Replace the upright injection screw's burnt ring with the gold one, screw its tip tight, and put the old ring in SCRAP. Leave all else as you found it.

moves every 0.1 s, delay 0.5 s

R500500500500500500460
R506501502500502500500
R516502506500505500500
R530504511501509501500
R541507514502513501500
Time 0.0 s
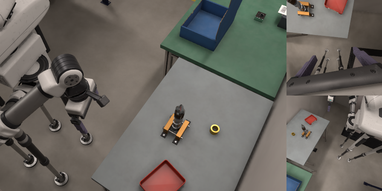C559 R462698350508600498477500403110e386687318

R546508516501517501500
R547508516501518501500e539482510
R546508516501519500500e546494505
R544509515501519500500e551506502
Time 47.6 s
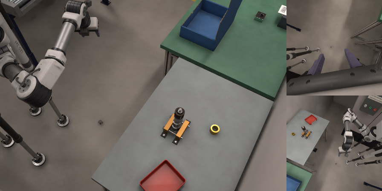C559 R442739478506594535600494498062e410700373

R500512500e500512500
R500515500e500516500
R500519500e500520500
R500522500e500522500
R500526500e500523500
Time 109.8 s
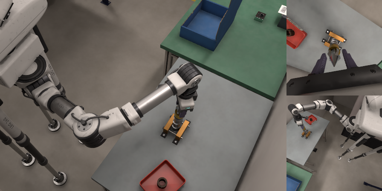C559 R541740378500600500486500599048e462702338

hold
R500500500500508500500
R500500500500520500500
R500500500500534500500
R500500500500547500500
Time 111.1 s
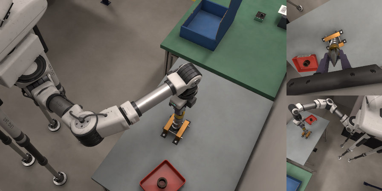C559 R541740378500600500575499566030e461699338

R500500500500556501500
R500500500500557501500e499493503
R500500500500557501500e501500501
R500500500500557501500
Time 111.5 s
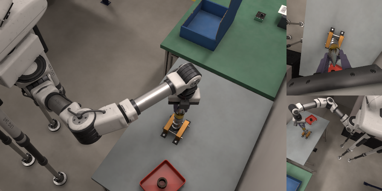C559 R541740377501600500599499488030e459695338

R500500500500557501500e501498502
R500500500500557501500e502503500
R500500500500557501500
R500500500500557501500e502502501
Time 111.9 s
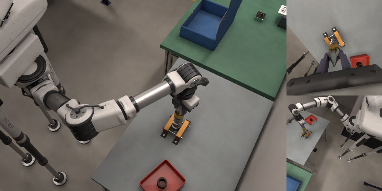C559 R541740377501600500558500419030e458691339

R500500500500556501500e503503501
R500500500500556501500
R500500500500557501500e503500502
R500500500500557501500
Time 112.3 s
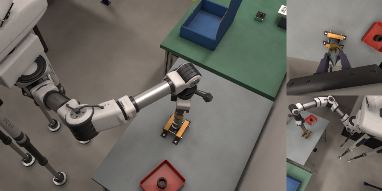C559 R541740377501600500468500405030e458691339

R500500500500557501500e501498502
R500500500500557501500e503504500
R500500500500551501500
R500500500500542501500
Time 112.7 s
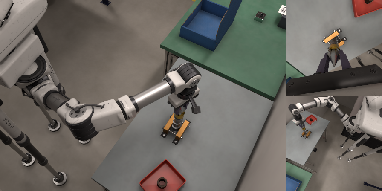C559 R541740377501600500409501460030e458691340

R500500500500528501500
R500500500500513501500
hold
hold
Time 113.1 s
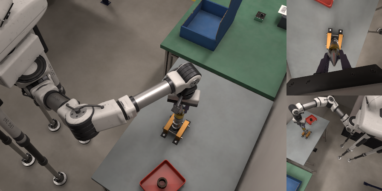C559 R541740377501600499408501538030e458691340

R500500500501500501518
hold
hold
hold
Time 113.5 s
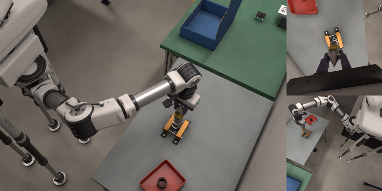C559 R541740377501600499420501560030e458689340

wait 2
R500500501500498500500
R500500500500486500500
R500500500500473500500
R500500500500459500500
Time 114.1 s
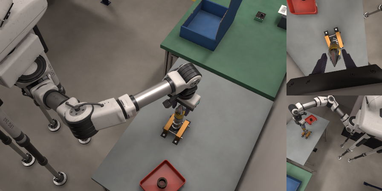C559 R541740377500600500420500561048e458689340

R500500500500449500500e503514496
R500500500500444500500
R500500500500443500500
R500500500501444500500
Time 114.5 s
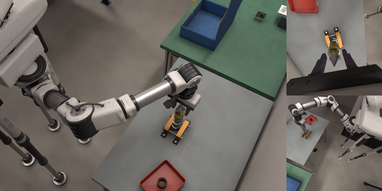C559 R541740378500600500416500554048e458690340

R500500500501444500500
R500500499501443499500
R500500500500443499500
R500500500500444500500
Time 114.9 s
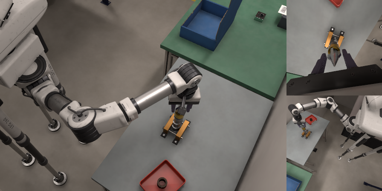C559 R541740378500600500401500487048e460695339

R500500500500444500500
R500500500501443500500
R500500500501443500500
R500501500500443500500e500501500
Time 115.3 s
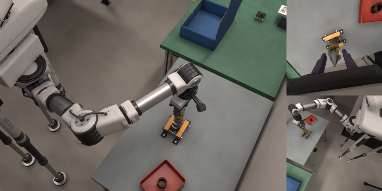C559 R541740378500600500443500418048e460698338

R500500500500443499500e499496500
R500499500501444500500
R500500500501444500500
R500501500501443500500
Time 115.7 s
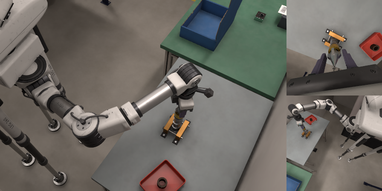C559 R541740378500600500533500406048e462702338

R500500500500443500500e499495501
R500500500500443500500
R499499500500444500500
R500500500501444500500
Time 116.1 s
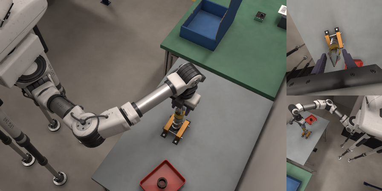C559 R541740378500600500592500461048e462703338

R500500500501443500500e500500500
R500500500501443500500e497493500
R500500500500445500500
R500500500500453500500
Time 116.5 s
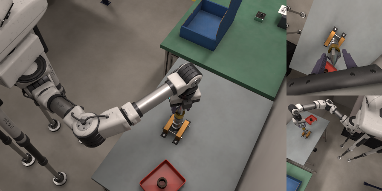C559 R541740378500600500590500543048e462702338

R500501500500464500500
R500500500500480500500
hold
hold
